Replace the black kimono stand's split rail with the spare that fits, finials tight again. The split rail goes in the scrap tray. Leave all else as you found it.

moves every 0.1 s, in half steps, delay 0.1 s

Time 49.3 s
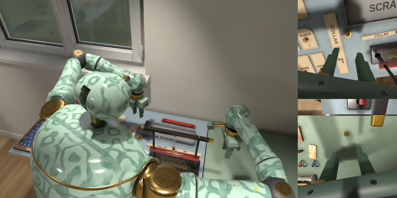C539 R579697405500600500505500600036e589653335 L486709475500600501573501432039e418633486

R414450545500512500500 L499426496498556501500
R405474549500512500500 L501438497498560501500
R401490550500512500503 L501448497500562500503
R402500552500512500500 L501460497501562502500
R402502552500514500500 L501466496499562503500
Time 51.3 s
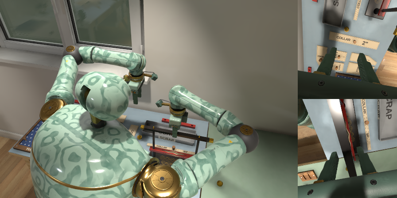C539 R531701430500600500526500597038e578648376 L486686474500600500473500404045e416629485

hold
hold
R500498500500500500489
hold
R500498500500500500475
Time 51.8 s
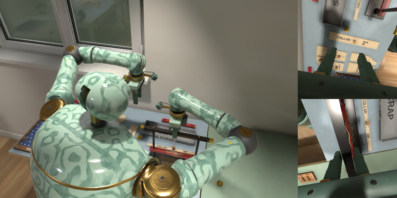C539 R531702430500600500526500597024e578649375 L486686474500600500473500404045e416629485

hold
hold
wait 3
R497474499
R502448499500502500500
R513436495500508500500
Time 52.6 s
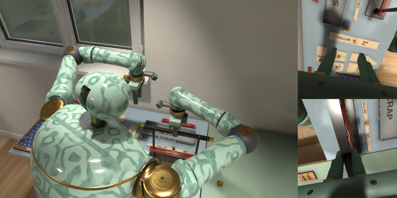C539 R531697430500600500527500596017e578645375 L486686474500600500473500404045e416629485

R529438492500520500500 L502500495
R558458484500538500500 L521502480
R585478476498554501500e527486439 L542504462
R600490471498562501500 L562504446
R603490472499562498500 L572506434
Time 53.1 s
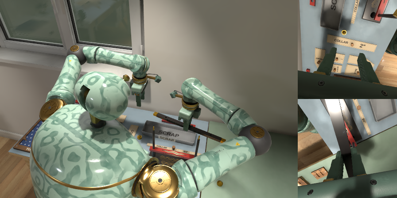C539 R548688426499600500560501580017e583638363 L494687467499600500473500404045e425628484

R599490473499562498500 L575506431
R596490472499564498500 L576506428
R596490472499564498500 L577506430
R597490474499560498500 L579506430
R581490478499550498500 L577506430
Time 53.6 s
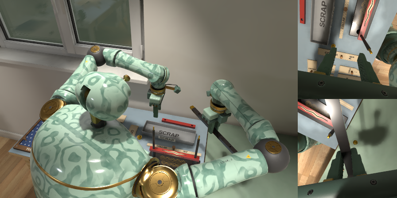C539 R576685419499600499596501530017e587635348 L517689447499600500473500404045e450626476

R560492483501538497500 L577506430
R531494491501522497500 L577506430
R509498497 L573506432
R500498500500500500500 L562506442
L546504456
